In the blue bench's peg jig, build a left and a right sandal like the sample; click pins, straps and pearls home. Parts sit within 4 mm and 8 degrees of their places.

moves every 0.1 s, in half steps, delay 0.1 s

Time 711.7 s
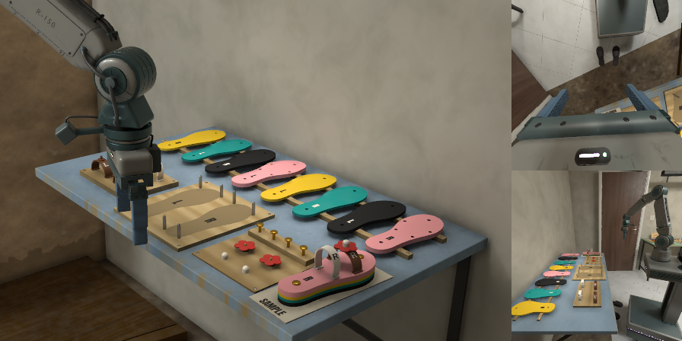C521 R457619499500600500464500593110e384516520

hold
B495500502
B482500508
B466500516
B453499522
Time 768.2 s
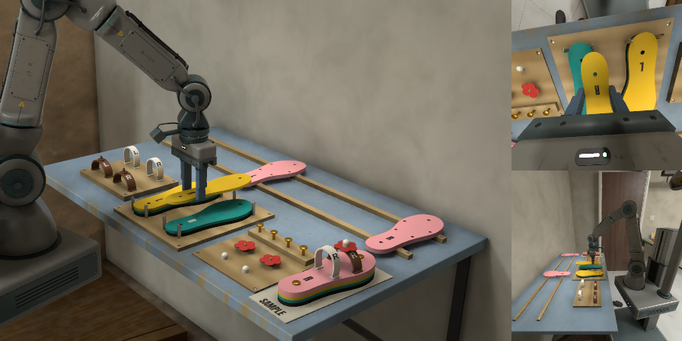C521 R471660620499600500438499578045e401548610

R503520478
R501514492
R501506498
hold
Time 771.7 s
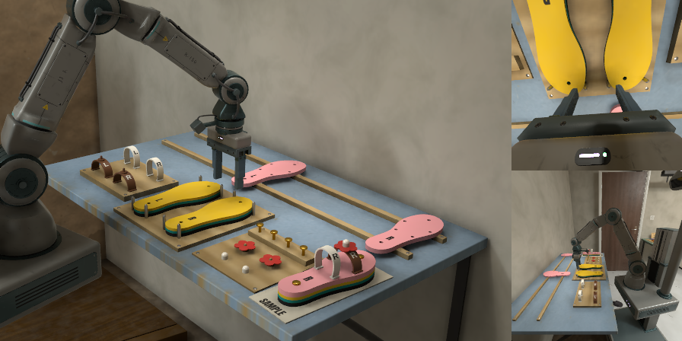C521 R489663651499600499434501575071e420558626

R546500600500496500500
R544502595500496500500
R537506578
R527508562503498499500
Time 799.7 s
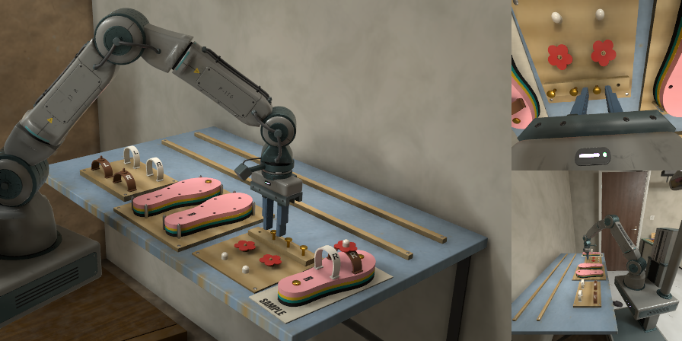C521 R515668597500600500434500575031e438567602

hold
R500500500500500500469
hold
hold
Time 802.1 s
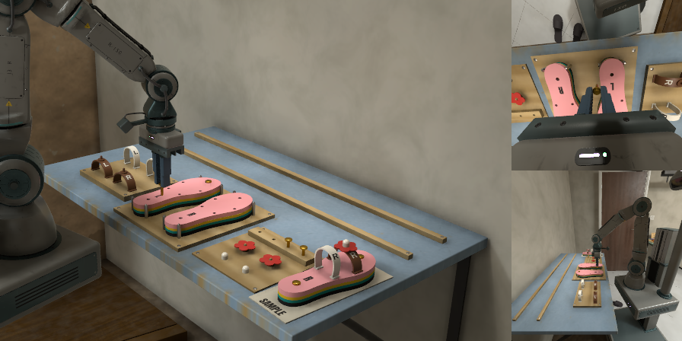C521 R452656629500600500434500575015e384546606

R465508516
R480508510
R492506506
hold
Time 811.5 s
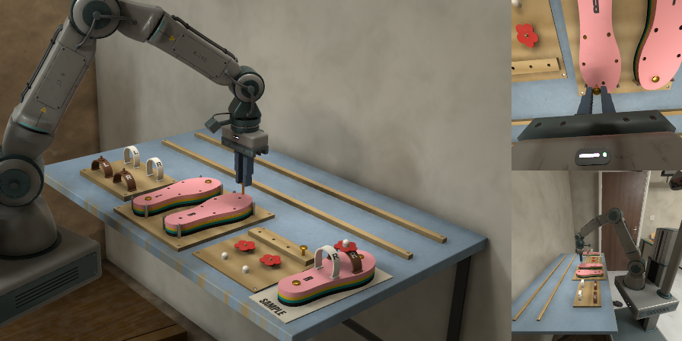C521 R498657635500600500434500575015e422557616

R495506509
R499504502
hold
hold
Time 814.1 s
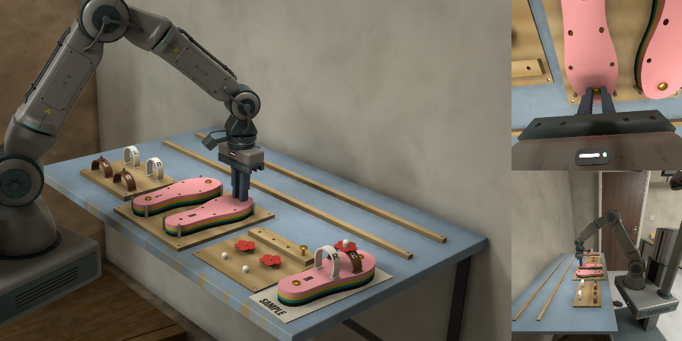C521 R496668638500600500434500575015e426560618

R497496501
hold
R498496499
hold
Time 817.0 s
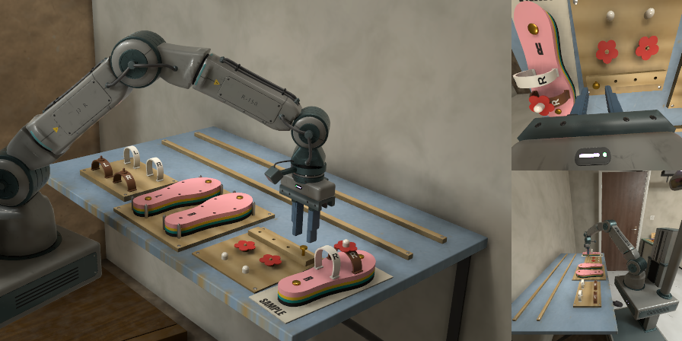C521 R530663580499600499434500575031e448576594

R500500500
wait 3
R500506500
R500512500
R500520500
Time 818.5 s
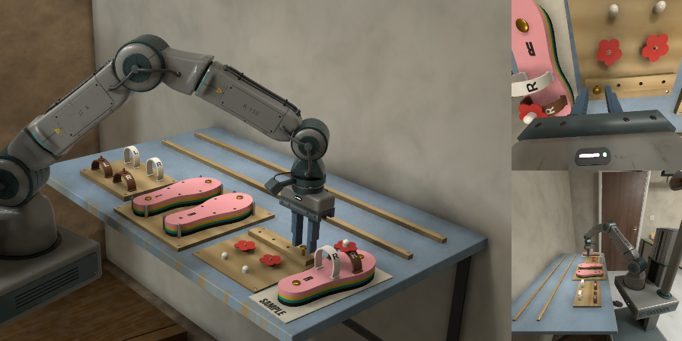C521 R530669580500600499434500575031e449578594

hold
hold
hold
hold
hold
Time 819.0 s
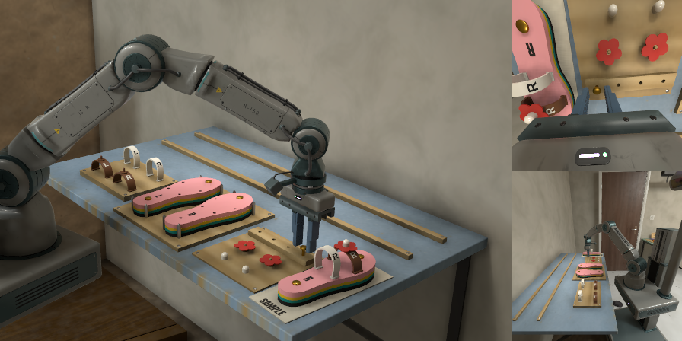C521 R530669580500600499435500576028e449578594

hold
R498498499
R498488499
R495476502
R473468512
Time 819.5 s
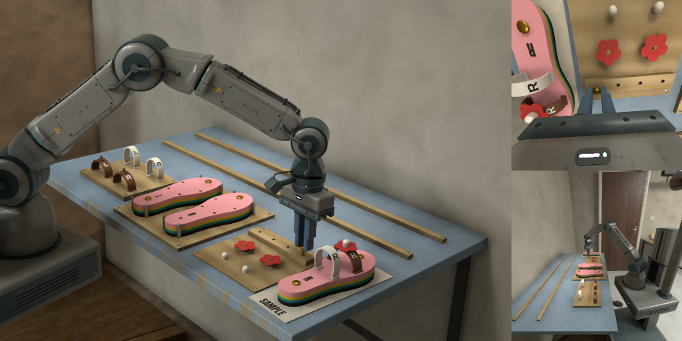C521 R530668580500600499435500576015e449577594

R443466525
R421468534
R409478539
R404484541
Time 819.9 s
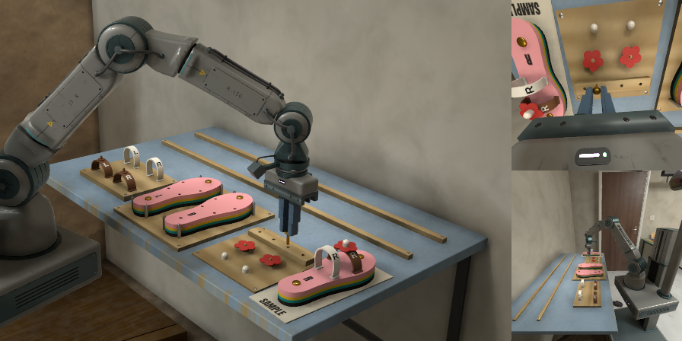C521 R520661585500600499435501576014e439568597

R401486542
R401486542
R401488542
R402490540
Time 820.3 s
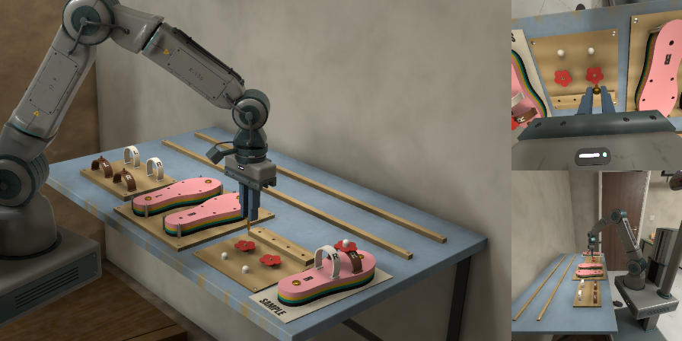C521 R499658594500600499435501576014e422556601

R402492540501498503500
R406492540
R411494539
R426500532
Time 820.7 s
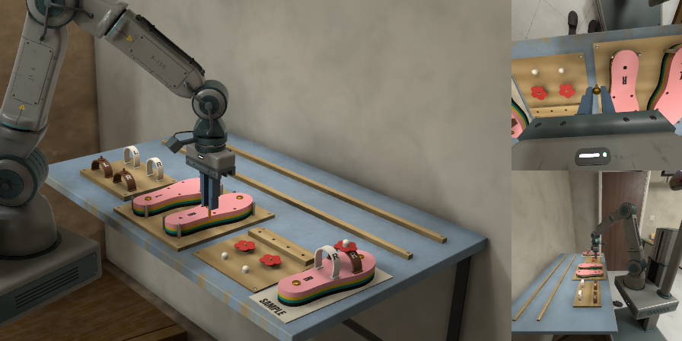C521 R478656602500600500434500575014e405549604

R444504523
R465506516
R480506510
R490506505
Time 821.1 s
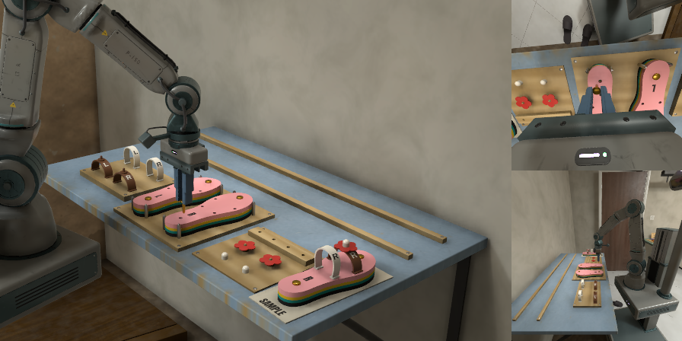C521 R466657608499600500434500575014e394547605

hold
R500502500
hold
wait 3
R500504500
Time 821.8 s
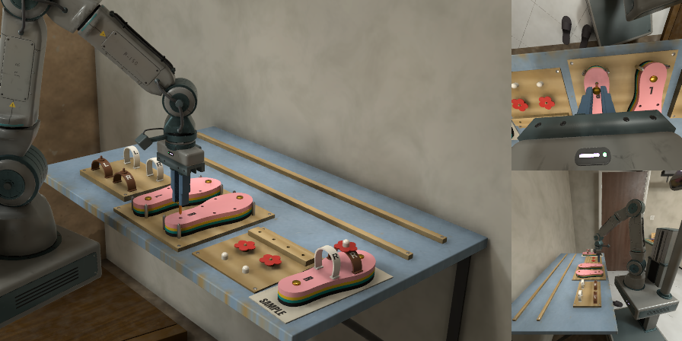C521 R464658609499600500434500575014e394547605

R500510500
R500518500
R500524500
R500528500
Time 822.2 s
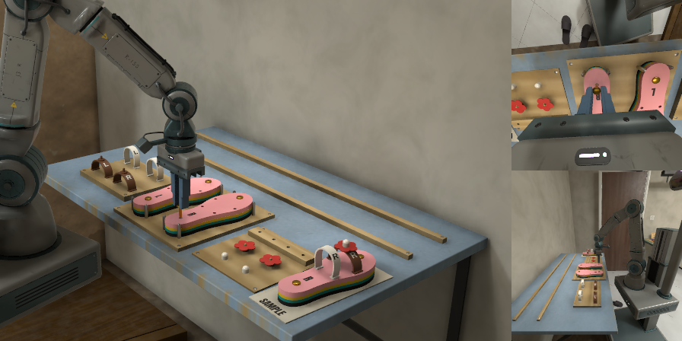C521 R464660609499600500434500575014e395547605

R500530500
R500524500
R500516500
R500514500
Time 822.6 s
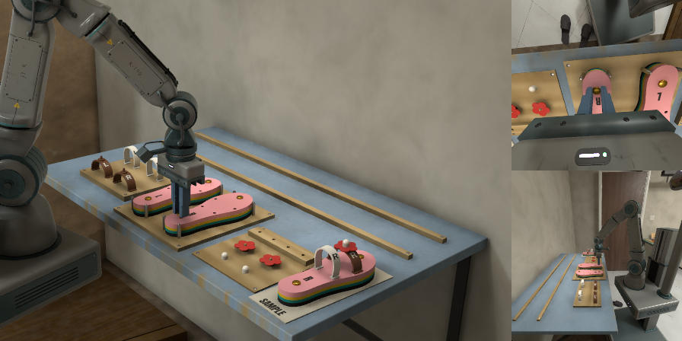C521 R464665609499600500434500575014e399548605

R500516500
R500514500
R500514500
R500514500
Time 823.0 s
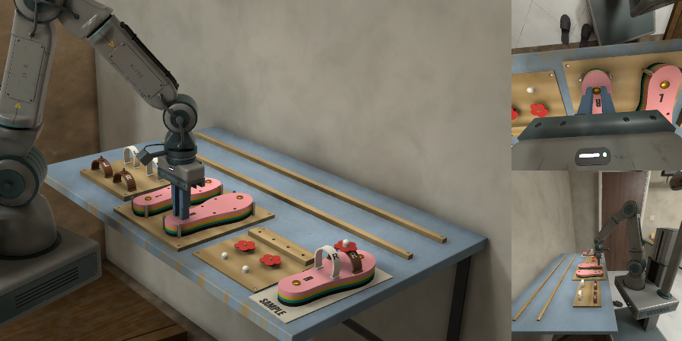C521 R464666609499600500434500575014e400548605

R500514500
R500514500
R498516499500500500500
hold
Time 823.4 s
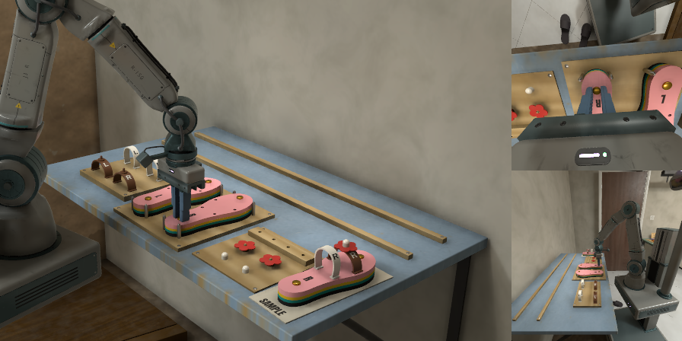C521 R465667609499600500434500575015e401548605

R498512499
R498504499
R498496499
R498494499
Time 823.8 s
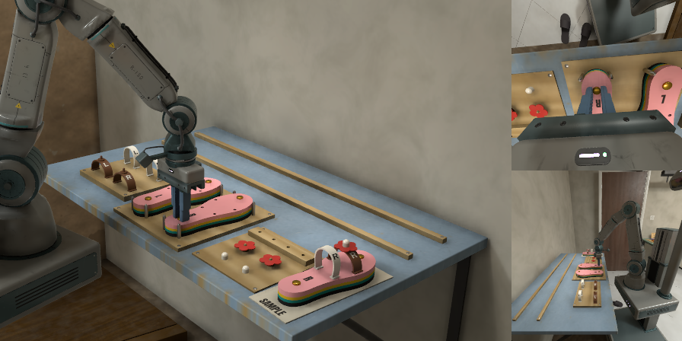C521 R465667609500600500434500575015e401548605

hold
hold
hold
R500498500500500500510
hold
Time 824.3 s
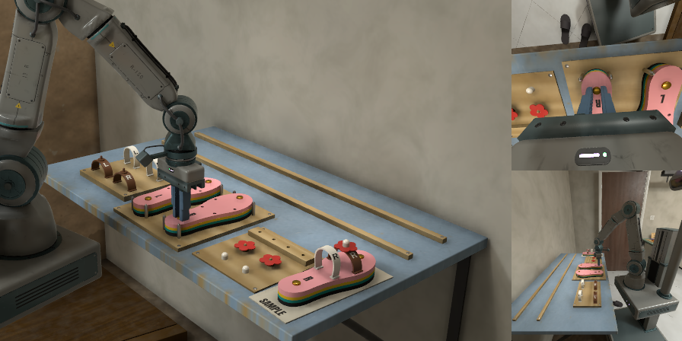C521 R464667609499600500434500575015e400548605

hold
hold
R497494503
R496484507
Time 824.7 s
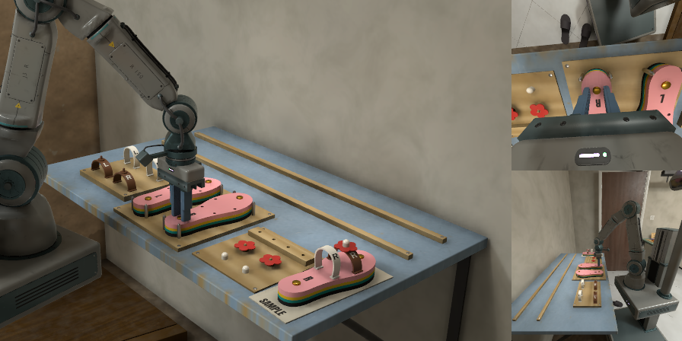C521 R464667609499600500434500575025e400548605

R487478527500500500540
R476480557500500500540
R464482581500500500523
R458484593
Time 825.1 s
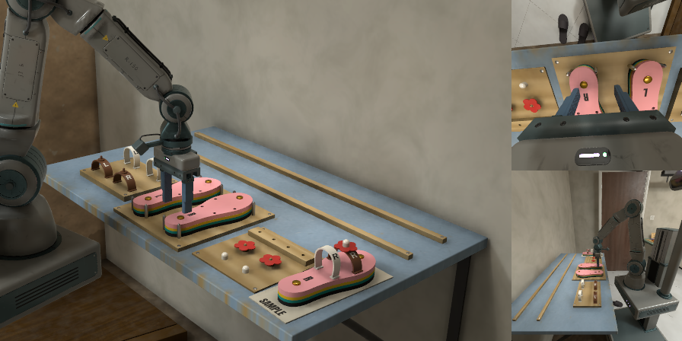C521 R461663617500600500434500575068e395547606

R454488598
R453490600
R454492598
R454492598
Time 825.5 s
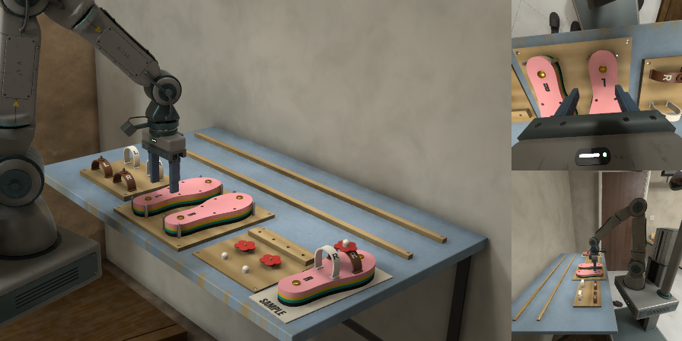C521 R452660636500600499434500575068e389546608

R455492601
R455492601
R454494598
R454494598
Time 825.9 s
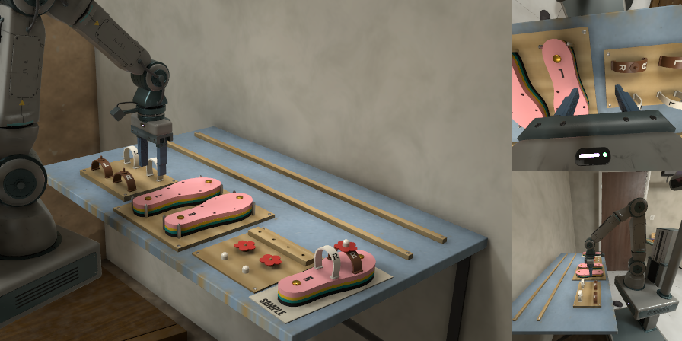C521 R442658660500600499434501575068e389547612

R455494601
R455494601
R456496599
R454498596e532512543
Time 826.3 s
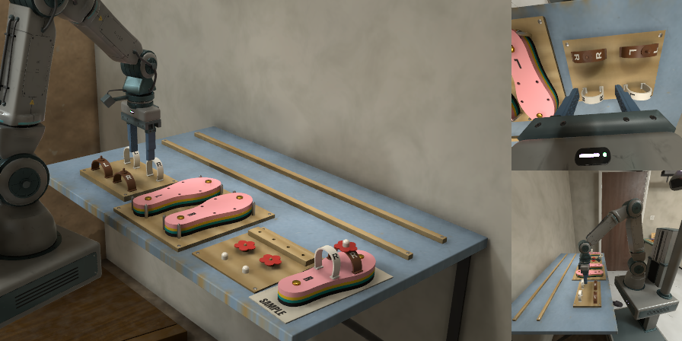C521 R432657681500600499434500575068e394548618

R460502586
R470504568
R477506549
R485506531
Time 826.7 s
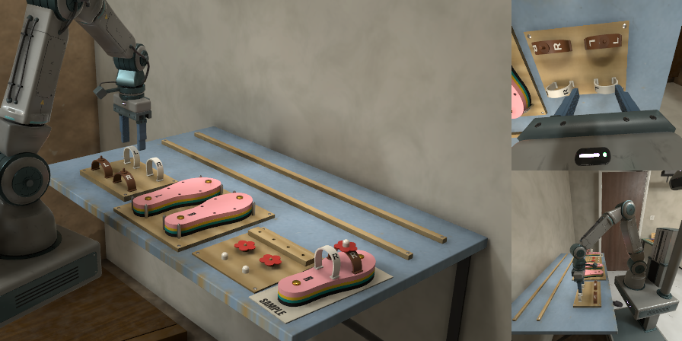C521 R425657698500600499434500575068e400551628

R492508516
hold
hold
hold
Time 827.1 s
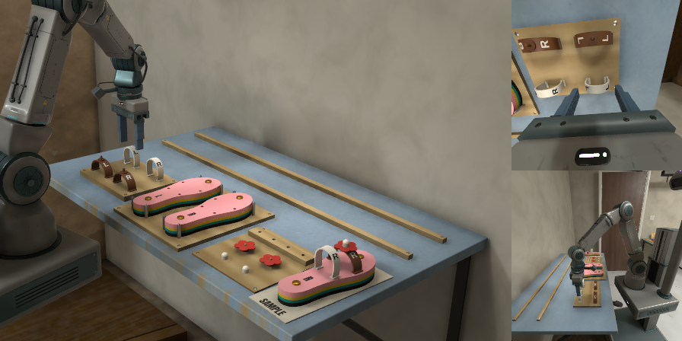C521 R423659701500600499434500575068e401552631

R500502500
hold
hold
hold
R500506500
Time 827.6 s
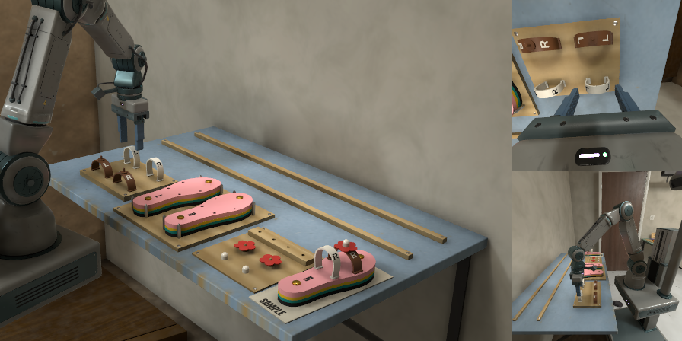C521 R423659701500600500434500575068e401552631

R499514502
R499530502
R500542500
R500544500
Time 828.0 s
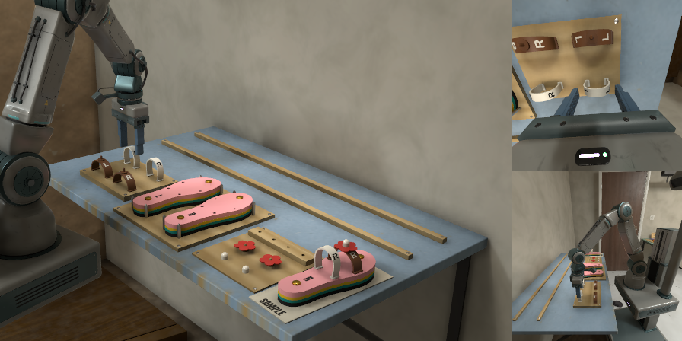C521 R423663702500600500434500575068e402553632

R498542499
R498532499
R500520500
R500510500
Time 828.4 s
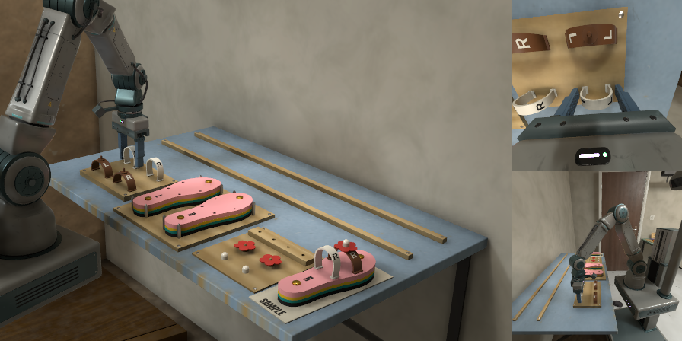C521 R423671702500600499434500575068e405555637

hold
hold
R500500500500500500473
hold
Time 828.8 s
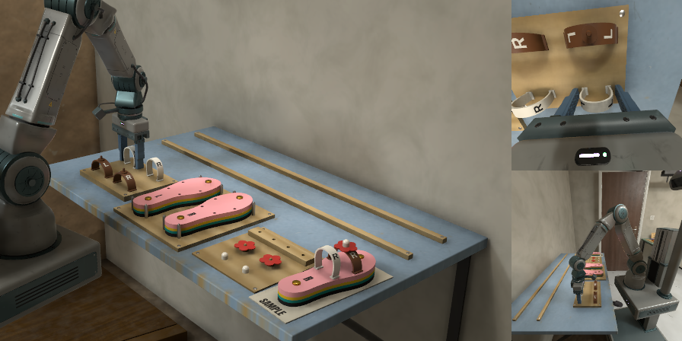C521 R423672702500600500434500575068e406556637

hold
hold
R500498500
R501486498
R503470497
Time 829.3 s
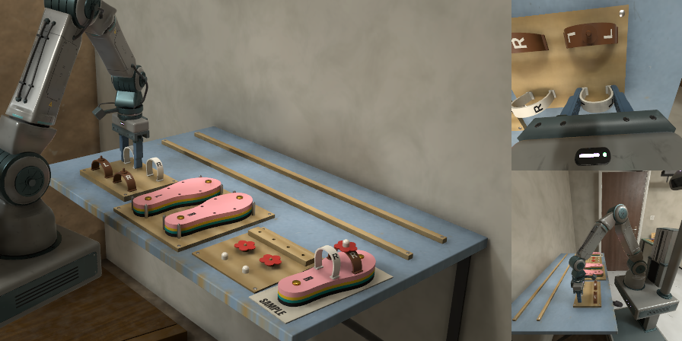C521 R423672702500600500434500575054e406556637

R508446490
R515428475
R529430451
R545446429
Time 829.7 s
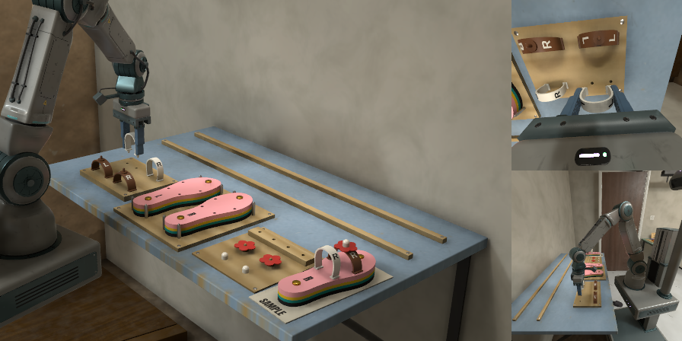C521 R425660698500600500434500575054e402552631

R554470415
R556486409
R559496406
R559498406
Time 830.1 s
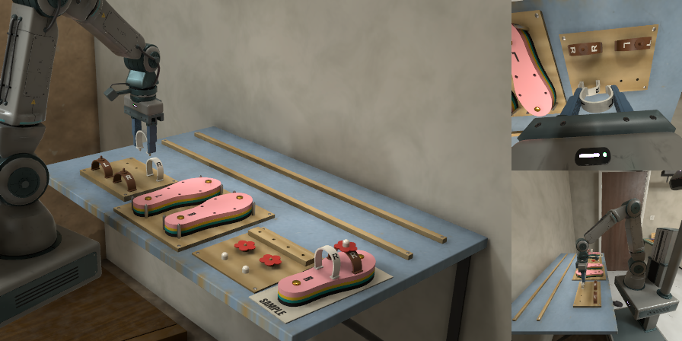C521 R436654680500600500434500575054e395548619

R559500408
R559502408
R558508410
R552514414
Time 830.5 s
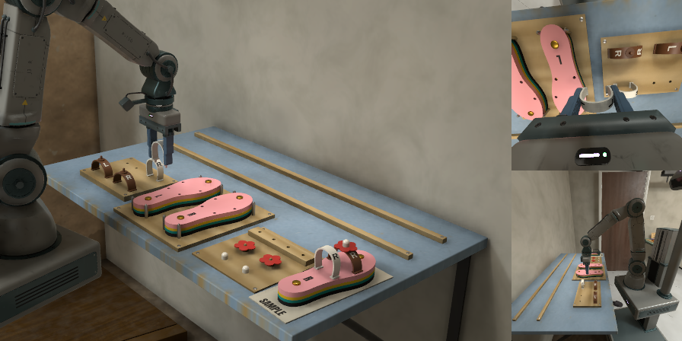C521 R449654660499600500434499575054e392547613

R542522432
R529530451
R517528474
R508522488
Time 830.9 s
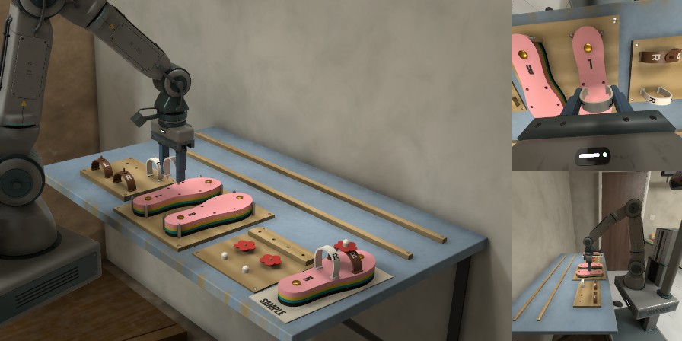C521 R456658647499600500434500575054e395547611

R501514496
hold
hold
R500500500
hold
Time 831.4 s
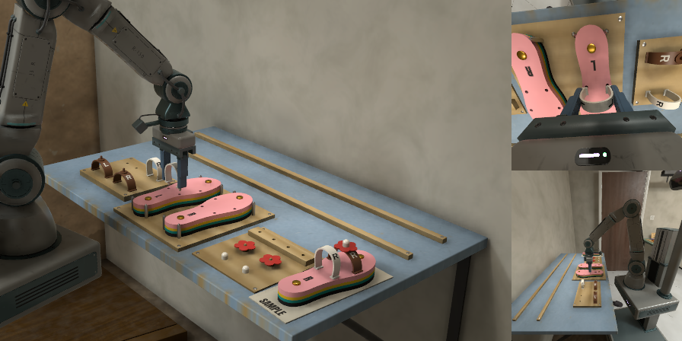C521 R457662646500600500434500575054e398548612

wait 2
R500504500501500498500
R500508500
R500512500501500498500
R500514500
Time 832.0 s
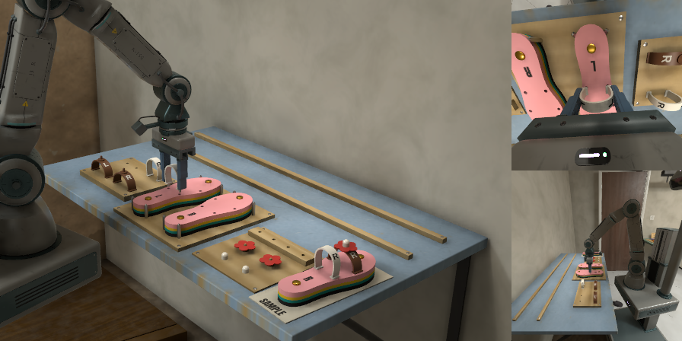C521 R457663646501600500434500575054e398548612

R500512500
R500510500
R500508500
R500508500
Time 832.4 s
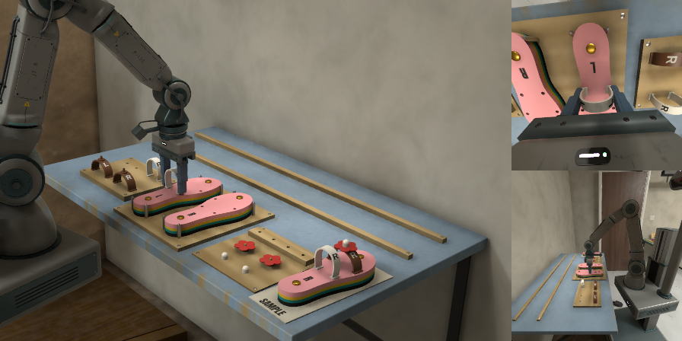C521 R457665646501600500434500575054e399548612

R500508500
R500510500
R500514500
R500516500
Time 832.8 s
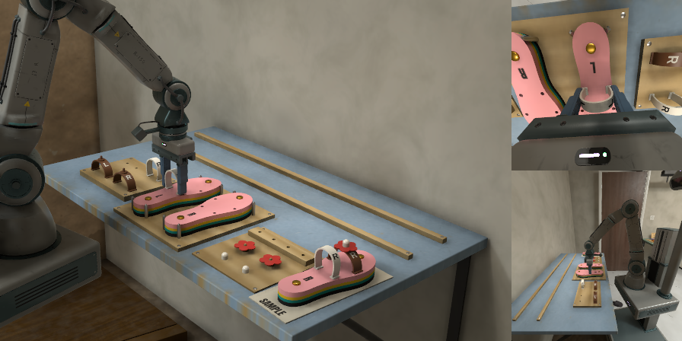C521 R457666646501600500434501575054e400548613

R500518500
R500522500
hold
R500520500
R500512500
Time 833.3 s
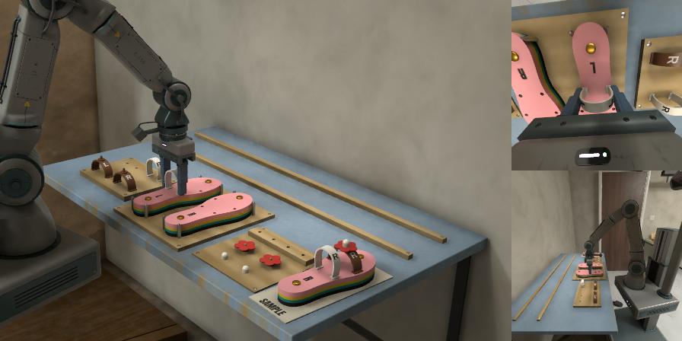C521 R457666646501600500434500575054e400548613

R500502500
R500500500
hold
hold
R500500500500500500510
